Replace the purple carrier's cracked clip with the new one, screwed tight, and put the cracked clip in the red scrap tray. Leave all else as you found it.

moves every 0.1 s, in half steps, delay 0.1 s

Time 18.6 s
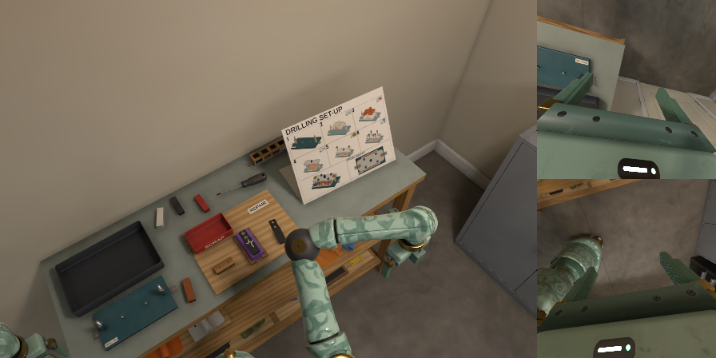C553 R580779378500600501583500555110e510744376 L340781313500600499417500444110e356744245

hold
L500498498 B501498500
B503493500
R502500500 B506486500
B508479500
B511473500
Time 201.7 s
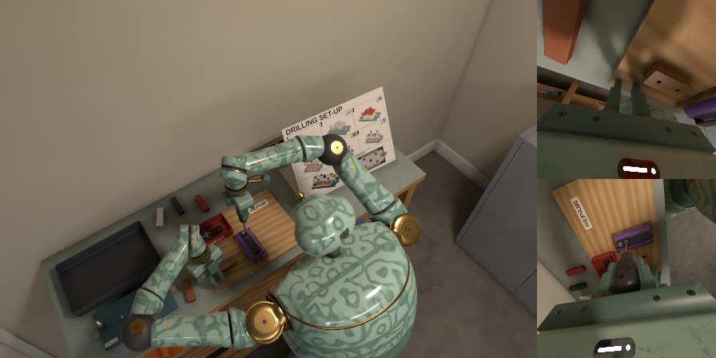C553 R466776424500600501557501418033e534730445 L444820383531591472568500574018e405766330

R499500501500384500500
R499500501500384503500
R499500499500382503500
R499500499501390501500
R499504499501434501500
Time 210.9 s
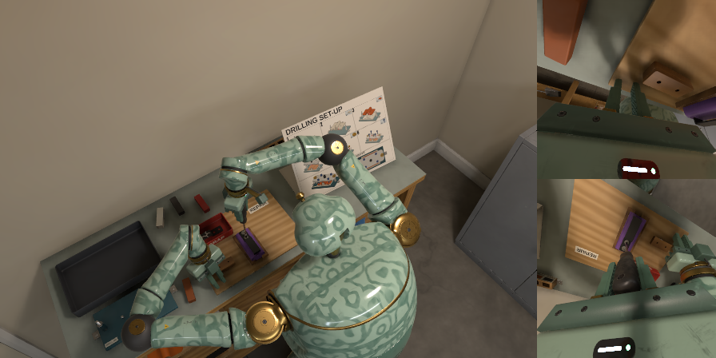C553 R466777424499600500469500405033e534730446 L444820383531591472568500573018e405766330

R499480501500492500500
R496484507500488500500
R490496515501478501500
R487500521500464503500
R490500518500452500500
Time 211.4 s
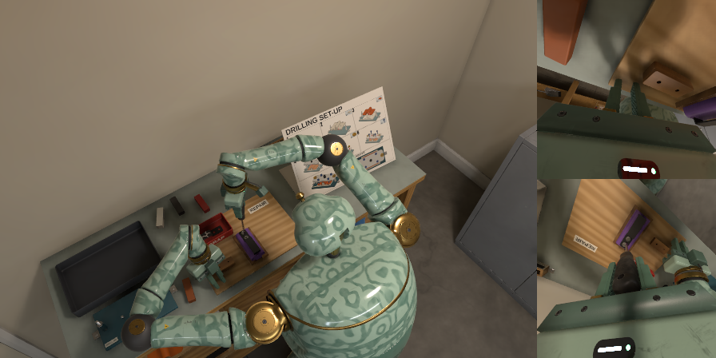C553 R464774426499600500486500401033e534729444 L444820383531591472568500573018e405766330

R494498511501448501500
R497498503501450501500
R500498500500450500500
R500500500500452500500
R500504500501470501500
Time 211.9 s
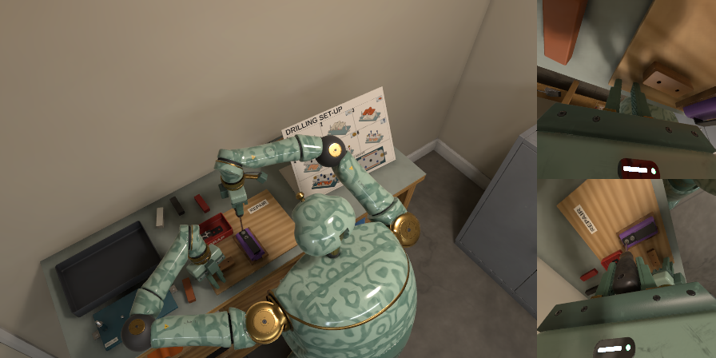C553 R463774428499600500534500406033e533730444 L444820383531591472568500573018e405766330

R500508500
R500508500
R500506500
R500504500
R500504500500500500500
hold
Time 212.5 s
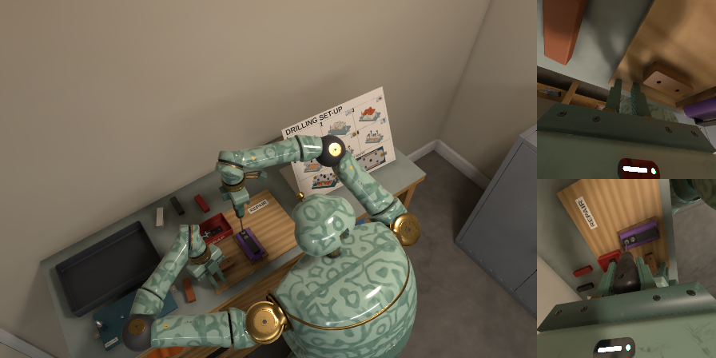C553 R463776428499600500542501409033e533731445 L444820383531591472568500573018e405766330

hold
R500506500499546499500
R499506499499590499500
R499508499499606499500
R499506499499606499500
R499506499499606499500
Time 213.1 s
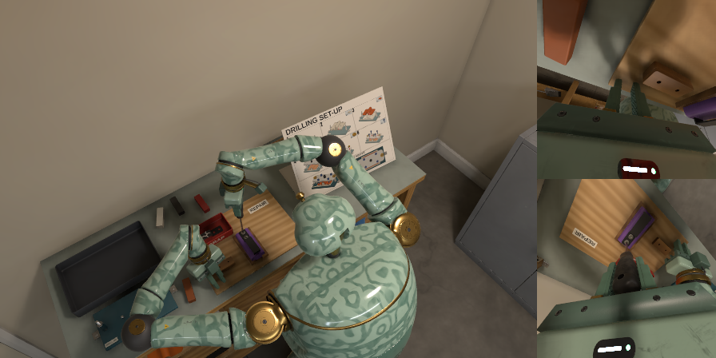C553 R463776428499600500479500402033e533731445 L444820383531591472568500573018e405766330

R499506499499606499500
R499506499499608499500
R499506499497608497500
R496506499497606497500
R496506499499606499500
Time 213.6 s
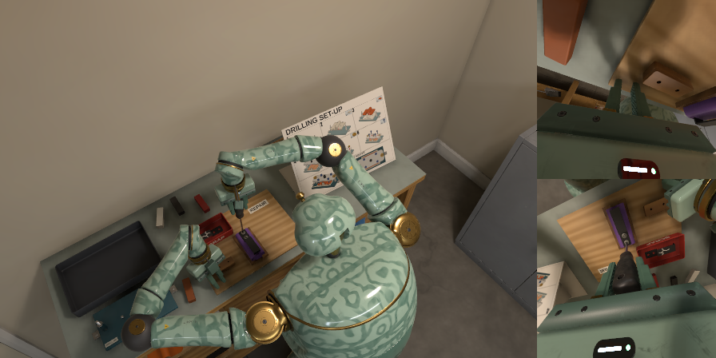C553 R463776428499600500406499465033e533730445 L444820383531591472568500573018e405766330

R499506499499608499500
R497506500499608499500
R497506500499608499500
R497506500499606499500
R499506501499606499500
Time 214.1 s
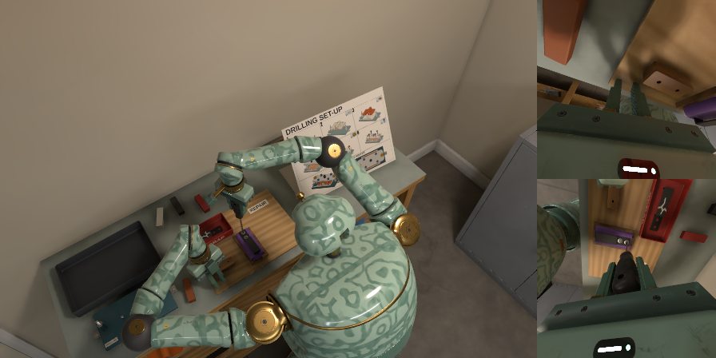C553 R462776428499600501421499561033e533730443 L444820383531591472568500573018e405766330

R497506503499600499500
R499506501497562500500
R499506501500522500500
hold
hold
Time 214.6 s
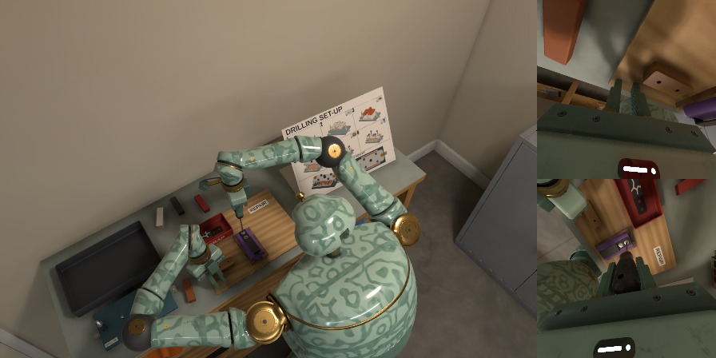C553 R462776428499600500467500595033e533730443 L444820383531591472568500573018e405766330

R500498500
R500494500500496500500
R500494500500474500500
R499498499501448501500
R500498500500418503500
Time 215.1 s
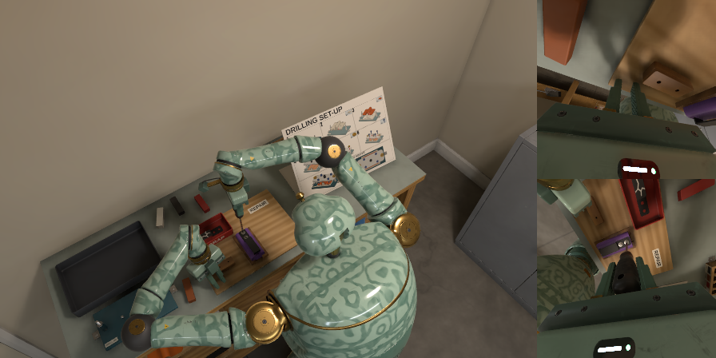C553 R462775428499600500454500589033e533730443 L444820383531591472568500573018e405766330

R501498499501394501500
R501500499501386501500
R501500499501384501500
R503500500503384503500
R503498500501384504500
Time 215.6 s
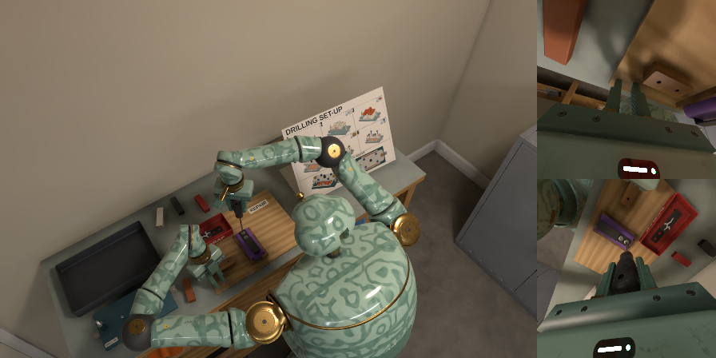C553 R462775428499600500400499507033e532730443 L444820383531591472568500573018e405766330

R501498501501382501500
R500500500501384501500
R500500500503384503500
R501498501503384503500
R501498501501382501500
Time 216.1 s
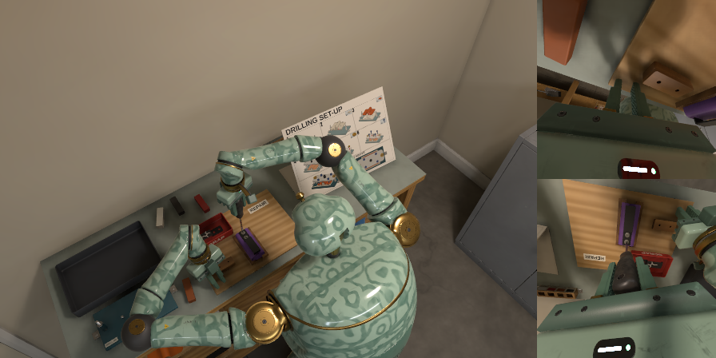C553 R463775428499600501450500413033e533730444 L444820383531591472568500573018e405766330

R500500500501382501500
R500500500500382503500
R500498500500384503500
R500498503501382501500
R499500501501384501500
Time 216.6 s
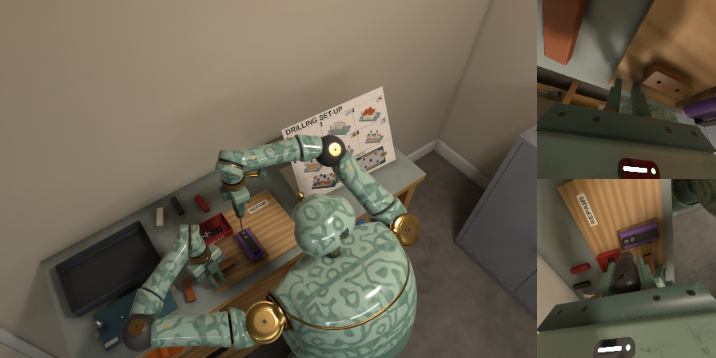C553 R463775428499600500556501417033e533731445 L444820383531591472568500573018e405766330

R500500500501382501500
R500498500503382503500
R499498499503384503500
R497500500501390501500
R499504501500432500500
